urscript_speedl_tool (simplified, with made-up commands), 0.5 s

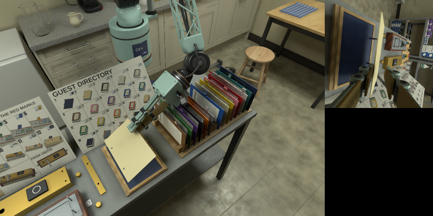R -125 617 455, -70 53 -48, -43 -85 -30, 30. Base. Camera 1618, -3 74 67, 100 4 0

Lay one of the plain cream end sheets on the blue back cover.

speedl(in_tool([0.000, -0.027, 0.015, 0.24, 0.00, 0.00]), a=5)
rq_move(211)
set_base([0.000, 0.000, 0.000])
